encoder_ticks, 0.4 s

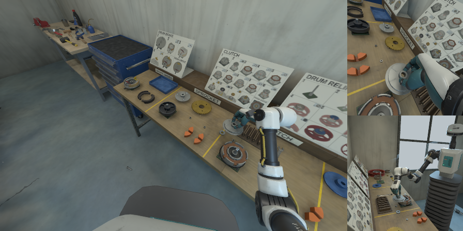R joints 21 20 105 37 -87 6, 523 -258 140, -4 27 -96, 99 16 0, 10, tips 16 30 124, 16 65 125, 6 44 63, -10 42 57, -22 41 51. Torso joints 428. Base. Camera 71 7 678, 65 10 -75, 15 -99 0
2284,2277,3239,2472,1063,2114,10,16,30,124,16,65,125,6,44,63,-10,42,57,-22,41,51,428,0,0,2048

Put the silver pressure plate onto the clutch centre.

2147,2514,3379,2812,1102,2016,0,17,49,118,18,46,119,6,44,63,-11,43,56,-21,41,51,428,0,0,2048
